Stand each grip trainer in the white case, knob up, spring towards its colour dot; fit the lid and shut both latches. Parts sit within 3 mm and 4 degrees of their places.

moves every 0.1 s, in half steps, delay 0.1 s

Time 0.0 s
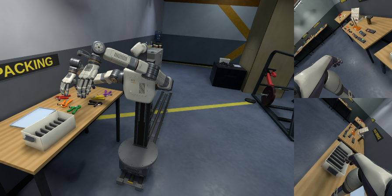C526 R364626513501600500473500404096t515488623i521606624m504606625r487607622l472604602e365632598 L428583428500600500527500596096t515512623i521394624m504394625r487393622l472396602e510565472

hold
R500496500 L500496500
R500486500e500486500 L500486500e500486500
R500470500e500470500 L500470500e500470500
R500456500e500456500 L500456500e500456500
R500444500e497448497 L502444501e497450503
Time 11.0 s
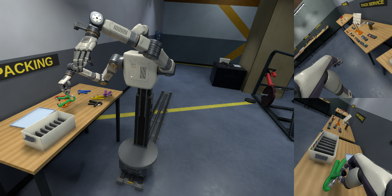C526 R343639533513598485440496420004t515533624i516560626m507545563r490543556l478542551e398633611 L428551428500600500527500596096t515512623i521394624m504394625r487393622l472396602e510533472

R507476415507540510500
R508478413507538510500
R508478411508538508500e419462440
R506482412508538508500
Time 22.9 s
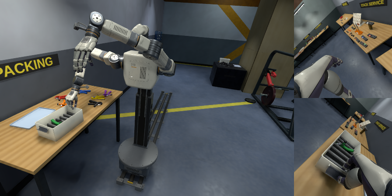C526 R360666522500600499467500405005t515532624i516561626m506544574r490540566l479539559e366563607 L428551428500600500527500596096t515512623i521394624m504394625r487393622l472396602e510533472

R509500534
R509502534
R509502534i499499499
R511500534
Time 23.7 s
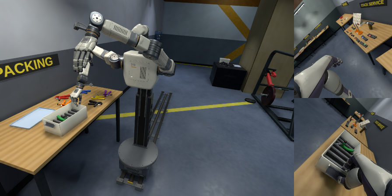C526 R363666535500600499467500406005t515532624i515561625m506544574r490540566l479539559e373560616 L428551428500600500527500596096t515512623i521394624m504394625r487393622l472396602e510533472

R509500534
R509500534
R510500532
R510500530
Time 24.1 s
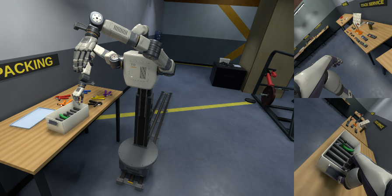C526 R365666541501600499467500406005t515532624i515561625m506544574r490540566l479539559e377558621 L428551428500600500527500596096t515512623i521394624m504394625r487393622l472396602e510533472

R507500521
hold
hold
hold
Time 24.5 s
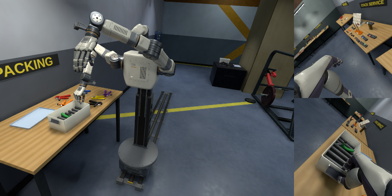C526 R366666545500600499467500406005t515532624i515561625m506544574r490540566l479539559e380558624 L428551428500600500527500596096t515512623i521394624m504394625r487393622l472396602e510533472

hold
R500480500
R500456500i499500500
R500428500
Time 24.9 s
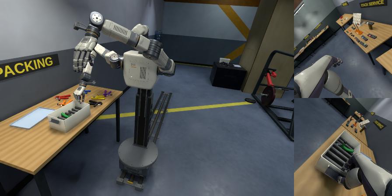C526 R366664545501600499467500406005t515532624i516560625m506544574r490540566l479539559e380557624 L428551428500600500527500596096t515512623i521394624m504394625r487393622l472396602e510533472

R500416500i500501500
R501426498
R501448498
R500474500500500500500
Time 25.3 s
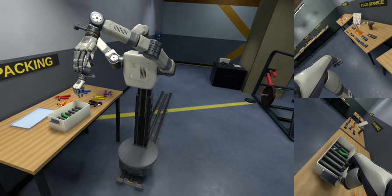C526 R366649545500600500467500406005t515532624i516561625m506544574r490540566l479539559e385541621 L428551428500600500527500596096t515512623i521394624m504394625r487393622l472396602e510533472

hold
hold
R500500500
hold
B500500497
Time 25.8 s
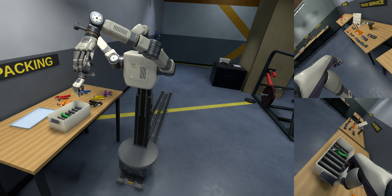C526 R366647545500600500467500406005t515532624i516561625m506544574r490540566l479539559e386537620 L428551428500600500527500596096t515512623i521394624m504394625r487393622l472396602e510533472

B502500489
B504500476
B506500462
B508500451
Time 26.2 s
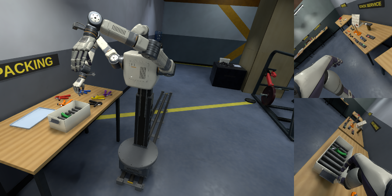C526 R366647548500600500464500407005t515532624i516561625m506544574r490540566l479539559e388537622 L424551430500600500530500595096t515512623i521394624m504394625r487393622l472396602e507533471

B510501441
B511501433
B512501428
B513503424
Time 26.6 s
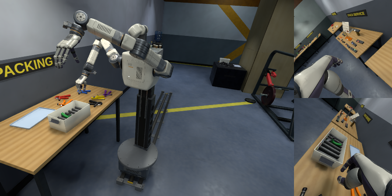C526 R363647567500600499449500414005t515532624i516561625m506544574r490540566l479539559e397537637 L400551441500600500545500589096t515512623i521394624m504394625r487393622l472396602e489533468

L499500502 B513504422
B512504421
B511504424
B511504431
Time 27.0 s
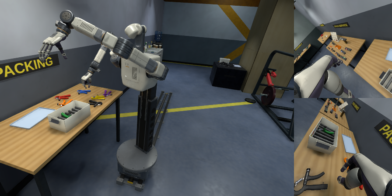C526 R366647592500600499431500428005t515532624i516561625m506544574r490540566l479539559e416537652 L373551461500600500565500576096t515512623i521394624m504394625r487393622l472396602e466533467

B509505438
B507505447
B506504458
B504503470
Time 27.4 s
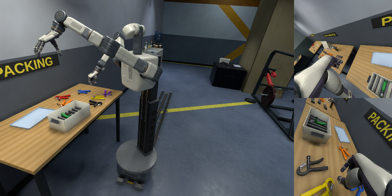C526 R374647613500600499417500444005t515532624i516561625m506544574r490540566l479539559e436537662 L355551483500600500579500562096t515512623i521394624m504394625r487393622l472396602e446533470

B502501482
hold
hold
hold
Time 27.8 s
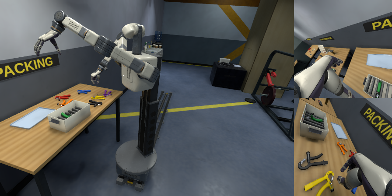C526 R377647618500600499415500447005t515532624i516561625m506544574r490540566l479539559e440537664 L351551489500600500581500558096t515512623i521394624m504394625r487393622l472396602e443533471

hold
hold
hold
R493500531505506504500 L526502480e526486459
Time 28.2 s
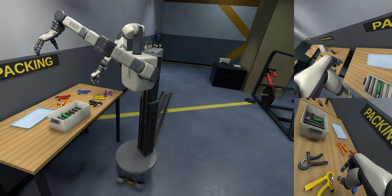C526 R377647618500600499415500447005t515532624i516561625m506544574r490540566l479539559e439537664 L352551488500600500581500558096t515512623i521394624m504394625r487393622l472396602e443533471

R485500562511514505500 L557506460e549478420
R466508578514520508500 L586512439500498500500
R447520572516522509500 L595522433
R426534565519522507500 L594530431
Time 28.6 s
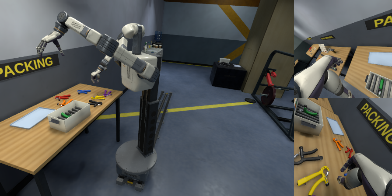C526 R374648627497600505411500454005t515532624i516561625m506544574r490540566l479539559e442538664 L361552482500600500581500558096t515512623i521394624m504394625r487393622l472396602e451530459

R412542556519522507500t500494500i499507500 L589538435501498498500
R406548547519522505500t500492500i499508500 L586544437
R407548536521522506500 L588548437501498498500
R405550528521522506500t500497500 L590550436
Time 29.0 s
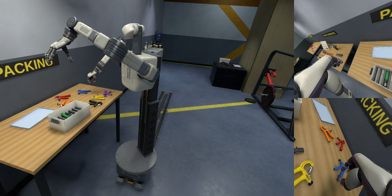C526 R358655639494598517405500467012t515527624i515566625m506544574r490540566l479539559e434549668 L378559470499600500580500559096t515512623i521394624m504394625r487393622l472396602e466532439

R404550517521522506500 L588552437501498498500
R400552508521524506500 L586554439
R399554499520524503500 L583556440501498498500
R404552486520522503500 L583558440500498500500
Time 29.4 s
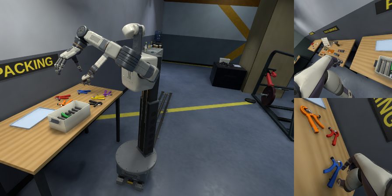C526 R337666644495594533401501484017t515524624i515569625m506544574r490540566l479539559e412565665 L398570456500600500580500560096t515512623i521394624m504394625r487393622l472396602e487541422

R416546474518520501500 L583558440
R436534470516514502500 L586560439
R459522474510510501500 L586560439501498498500
R481510484 L585560441e607546480
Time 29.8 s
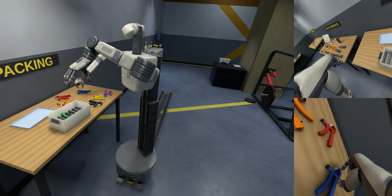C526 R322674640499590543400501496017t515524624i515569625m506544574r490540566l479539559e398576657 L414582444499600500579500561096t515512623i521394624m504394625r487393622l472396602e506551415

R494504492502502501500 L584558443
L584558443500498500500
L585558441
L586556439
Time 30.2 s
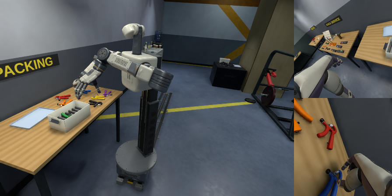C526 R321675639500589545400501498017t515524624i515569625m506544574r490540566l479539559e396577656 L431593433499600500578500562096t515512623i521394624m504394625r487393622l472396602e528561414

L586556439498498499500
L587554439
L587552439500498500500
L588548437
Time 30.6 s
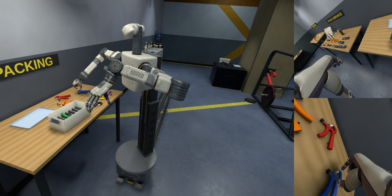C526 R321675639500589545400501497017t515524624i515569625m506544574r490540566l479539559e396577656 L445603423500600499578501563096t515512623i521394624m504394625r487393622l472396602e545569418

L589546435501498498500
L589540435
L590536436500498500500
L593528435e571530565
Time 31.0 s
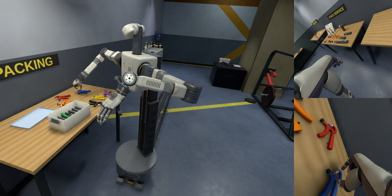C526 R321675639500589545400501497017t515524624i515569625m506544574r490540566l479539559e397577656 L463612410500600500577500564096t515512623i521394624m504394625r487393622l472396602e564576428

L588520437500498500500
L570512449498498499500
R500500500 L551506464
L526502482
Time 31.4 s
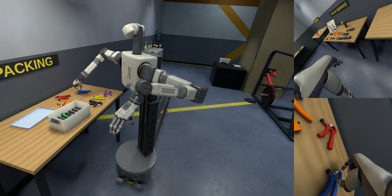C526 R321675639500589545400501497017t515524624i515569625m506544574r490540566l479539559e396577656 L480616399500600500576500565096t515512623i521394624m504394625r487393622l472396602e576581440

hold
hold
hold
R500520500t500503500i500498500
R500542500t501508499i501494499m500500498r500500498l500500499
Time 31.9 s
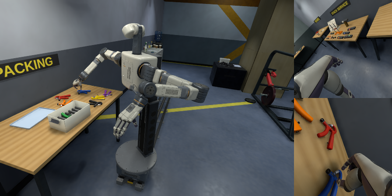C526 R321675639500589545400501498017t515524624i515569625m506544574r490540566l479539559e396578656 L483617396500600499576500565096t515512623i521394624m504394625r487393622l472396602e578581442

R501560498t500503500i500499500m499500500r500501500l501500500
R501560498t500506499i501495499m500500499r500500499l500500499
R500548500t499497501i499502501m500500501r500500501l500500501
R500532500
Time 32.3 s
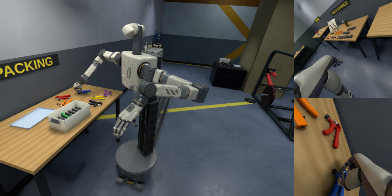C526 R321686639500589545400501497008t515531624i516565625m506543573r490540565l479539559e392583652 L483617397500600499576500565096t515512623i521394624m504394625r487393622l472396602e578581442

R500514500
hold
hold
R500502500500498500500t501507500i501494500
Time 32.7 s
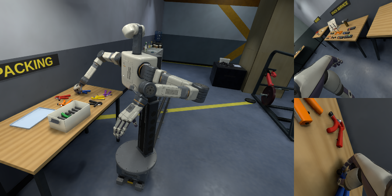C526 R321689639500589545400501498013t515527625i515567626m506543574r490540566l478539560e391584651 L483617397500600499576500565096t515512623i521394624m504394625r487393622l472396602e578581442

hold
Rt500507500i501493500
Rt500507499i501493499
Rt500506499i501493499
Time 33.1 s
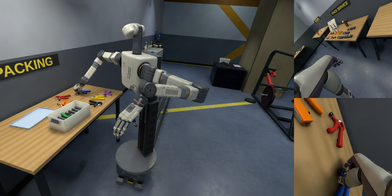C526 R321689639499589545400501497005t515533625i515563626m506543574r490540566l478539560e391584651 L483617396500600499576500565096t515512623i521394624m504394625r487393622l472396602e578581442

Rt500504499i500495499
Rt500507497i501491497m500500499r500500498l501500498
Rt501511496i502487496m500500497r500500497
Ri502488496l501500497
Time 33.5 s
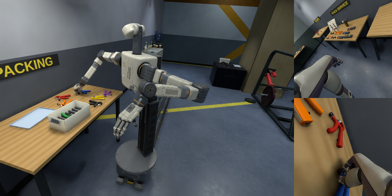C526 R321689639499589545400501497003t515534624i515561626m506544573r490540564l479539558e391584651 L483617397500600499576500565096t515512623i521394624m504394625r487393622l472396602e578581442

Rm500500497r500500497
Rm500500497r500500497l501500497
Rm500500497r500500497
hold
Rm500500497r500501497l500500498
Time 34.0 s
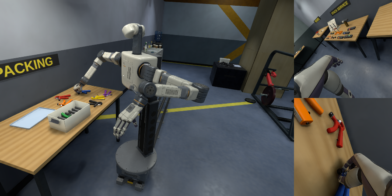C526 R321689639499589545400501497002t515535624i515561626m506544569r490540561l479539555e391584651 L483617396500600499576500565096t515512623i521394624m504394625r487393622l472396602e578581442

R501490502
R502466509t501509497i502490497m500500497r500501497l500500498
R501442519500502500500t501507498i501492498m500500497l500501498
R500428529t500505499i500495499m500501499r499502500l500501500
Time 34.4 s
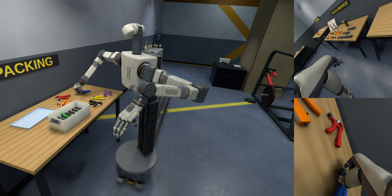C526 R321685640499589545400501497003t515534624i516561626m506544565r490541558l479540553e392582652 L483617397500600499576500565096t515512623i521394624m504394625r487393622l472396602e578581442

R501422535m500500501r499501501
R498414537m500500502r500500502l500500502
R492412523500496500500t500507498i501494498m500500502r500500502
R482418499498488499500
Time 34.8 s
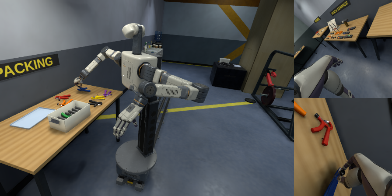C526 R320668646499589545400501497004t515534625i515561626m507544566r490541559l478540554e402572660 L483617397500600499576500565096t515512623i521394624m504394625r487393622l472396602e578581442

R474436474497476497500t500508498i501493498 L501500498
R468456452495466496500t500508498i501492498r500500499l501500499
R468470435492460498500m500500499
R475474427492458498500l500501499
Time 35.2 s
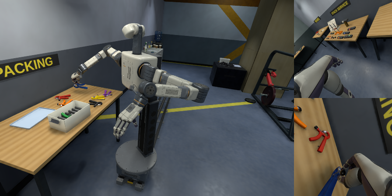C526 R315658638492591541403502477004t516534625i515561626m507544566r490542559l479540553e404570661 L483617396500600499576500565096t515512623i521394624m504394625r487393622l472396602e578581442

R484476423493456496500
R493476421493456496500
R499478421493458496500
R503478422493458494500
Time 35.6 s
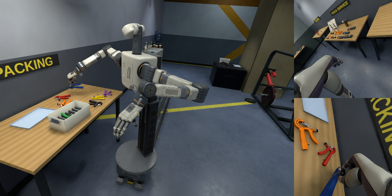C526 R312654625484593534412502453004t516534625i515561626m507544566r490542559l478541553e403570660 L483617396500600499576500565096t515512623i521394624m504394625r487393622l472396602e578581442

R505478421493458494500
R507480421493456494500
R511482422496456493500
R513482423496458493500
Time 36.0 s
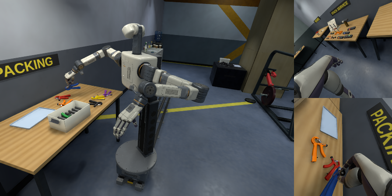C526 R313650609480595525429503430004t516534625i515561626m507544566r490542559l478541553e402571659 L483617396500600499576500565096t515512623i521394624m504394625r487393622l472396602e578581442

R516480421496458493500
R518482422496456493500
R520482420496456493500
R521484423498458491500
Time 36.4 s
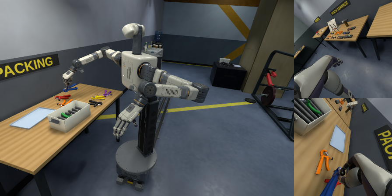C526 R317646592478596515455504411004t515534625i515561626m507544566r490542559l478541553e397574656 L483617396500600499576500565096t515512623i521394624m504394625r487393622l472396602e578581442

R521484423498458491500
R524486422498456491500
R525486424498456491500 L500500500
R528486423500458492500e462518466
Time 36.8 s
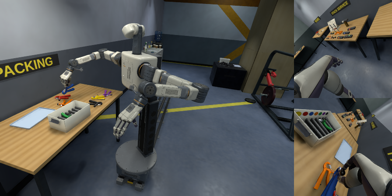C526 R321644578480598509479505402004t515534625i515561626m507544566r490542559l478541553e393577653 L483617396500600499576500565096t515512623i521394624m504394625r487393622l472396602e578581442

R527486425500458492500e461514462
R529486425502458492500
R531488426502458492500
R534488424502458492500
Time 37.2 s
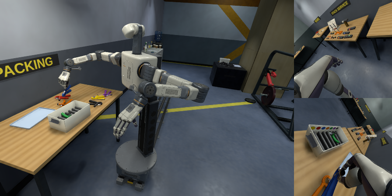C526 R327641563483598504508506400004t515534625i515561626m507544566r490542559l478541553e385581646 L483617396500600499576500565096t515512623i521394624m504394625r487393622l472396602e578581442

R535488425502458492500
R537488425505458491500
R537488427504458493500
R539490428504458493500
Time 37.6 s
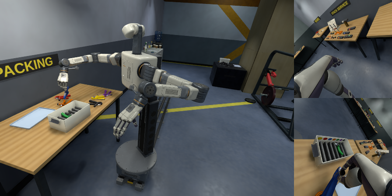C526 R334639549488599502536507407004t515534625i515561626m507544566r490542559l478541553e378585635 L483617396500600499576500565096t515512623i521394624m504394625r487393622l472396602e578581442

R543492429504458493500e463508432
R546492430506458493500e465502430
R548494430506456493500
R550494433505456495500
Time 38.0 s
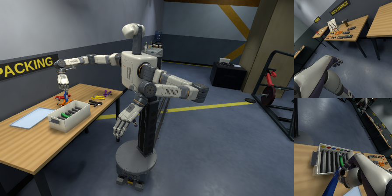C526 R343637535491600502561507421004t515534625i515561626m507544566r490542559l478541553e371587623 L483617396500600499576500565096t515512623i521394624m504394625r487393622l472396602e578581442

R555498436507458496500
R558498439507458496500
R563502445507458496500
R566504450507458496500
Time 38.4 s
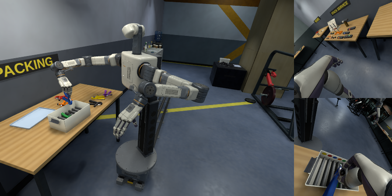C526 R355637522494600505584508446004t515534625i515561626m507544566r490542559l478541553e365589604 L483617396500600499576500565096t515512623i521394624m504394625r487393622l472396602e578581442

R563506461507462498500
R555506474505470497500e495502459
R537506485504480499500e497498474
R520502495502490499500
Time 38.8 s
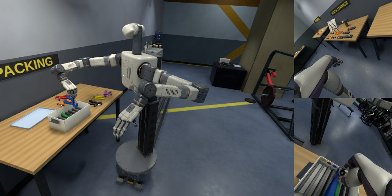C526 R365638516494600507593509464004t515534625i515561626m507544566r490542559l478541553e364590597 L483617396500600499576500565096t515512623i521394624m504394625r487393622l472396602e578581442

hold
hold
hold
R501508496512498493500
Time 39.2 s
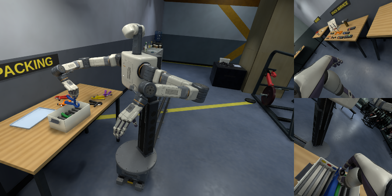C526 R367638516494599508594508466004t515534625i515560626m507544566r490542559l478541553e364590595 L483617396500600499576500565096t515512623i521394624m504394625r487393622l472396602e578581442

R502520492525496486500
R503538490525496486500
R500552494515498492500
R500564500
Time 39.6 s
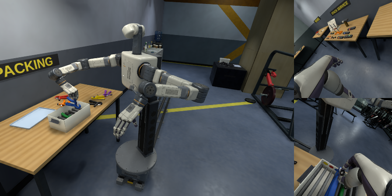C526 R367643515501598520595506469004t515534625i515560626m507544566r490542559l478541553e364591587 L483617396500600499576500565096t515512623i521394624m504394625r487393622l472396602e578581442

R498566501502500501500
R499562502e506520493
R500556500
R500552500
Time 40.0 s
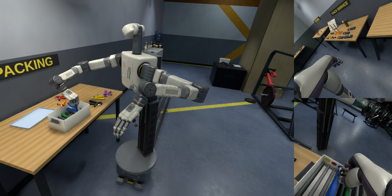C526 R367657515502597522595505469004t515534625i515560626m507544566r490542559l478541553e366597584 L483616396500600499576500565096t515512623i521394624m504394625r487393622l472396602e578581442

R500550500
R500548500
R500544500
R500536500
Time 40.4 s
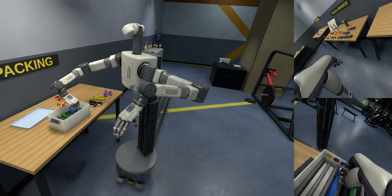C526 R367665515501598522595506469004t515534625i515560626m507544566r490542559l478541553e367601583 L483617396500600499576500565096t515512623i521394624m504394625r487393622l472396602e578581442

R500526500
R500512500
R500504500
hold
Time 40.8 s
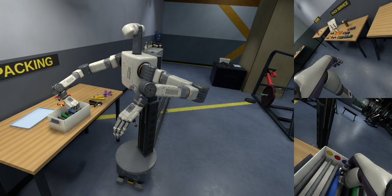C526 R367669515501598522595506469003t515534625i515560626m507544566r490542559l478541553e368603582 L483616396500600499576500565096t515512623i521394624m504394625r487393622l472396602e578581442

hold
R500500500
hold
hold
hold
R500500500
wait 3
Ri501494498
Rt501504499i501497499
Rt500499500i500501500
Rt500497500i500502500
Rt500496500i499504500
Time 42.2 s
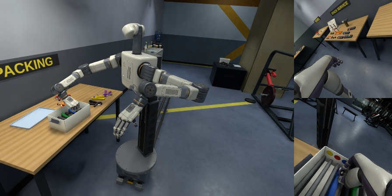C526 R367669515501598522595506469006t515532625i516562626m507544566r490542559l478541553e368603582 L483617396500600499576500565096t515512623i521394624m504394625r487393622l472396602e578581442

Rt500495500i499505500m500500502r500500502l500500502
Rt500497500i499503500r500498503l501499504
Rm500500502r500498504l500499503
Ri500499500m500500502r500498503
